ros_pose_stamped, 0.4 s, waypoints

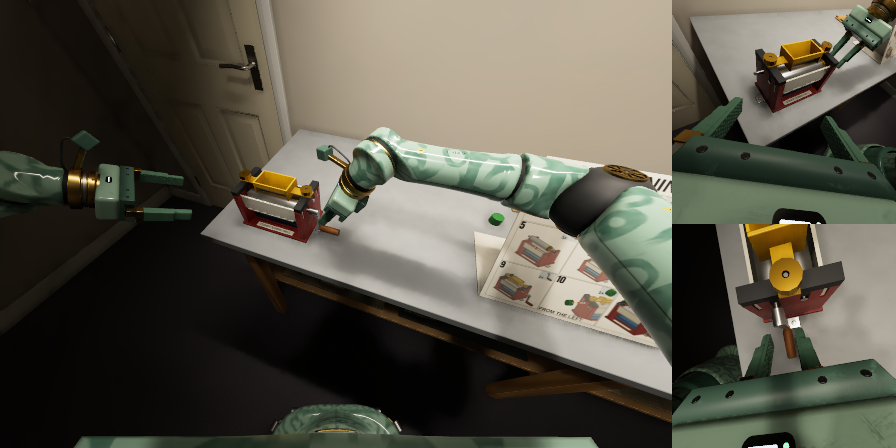R 543 23 88, 17 46 -87, 94 -33 1, 31. L 529 331 159, 44 -72 -53, -86 -51 -1, 110. Base. Head 0 50. Camera 178 0 485, 64 0 -77, 0 -100 0
right_pose: {position: {x: 0.5430, y: 0.0232, z: 0.0877}, orientation: {x: -0.789, y: -0.559, z: -0.211, w: 0.145}}
right_gripper: {position: 0.0310}
left_pose: {position: {x: 0.5287, y: 0.3310, z: 0.1586}, orientation: {x: 0.760, y: -0.434, z: 0.422, w: 0.235}}
left_gripper: {position: 0.1100}
base: {forward: 0.0000, left: 0.0000, turn_left: 0.000}
head: {pan: 0.001, tilt: 0.872}

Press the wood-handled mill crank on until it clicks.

right_pose: {position: {x: 0.5485, y: 0.0392, z: 0.0867}, orientation: {x: -0.790, y: -0.559, z: -0.208, w: 0.141}}
left_pose: {position: {x: 0.5284, y: 0.3305, z: 0.1590}, orientation: {x: 0.760, y: -0.436, z: 0.421, w: 0.236}}
base: {forward: 0.0000, left: -0.0001, turn_left: 0.000}
head: {pan: 0.001, tilt: 0.871}
